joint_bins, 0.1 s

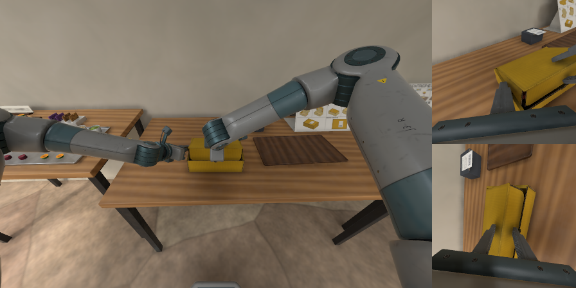R joints 110 13 -115 117 -120 74 23, 627 -4 128, 62 0 -78, -78 1 -62, 48. L joints 101 44 -123 125 17 -50 96, 677 142 98, 76 -32 -56, -38 -92 0, 0. Torso joints 608. Base. Head 0 39. Camera 137 1 564, 77 0 -63, 0 -100 0

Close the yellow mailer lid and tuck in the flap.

128 128 128 128 128 128 128 95 128 128 128 128 128 128 128 7 128 128 128 128 128 128
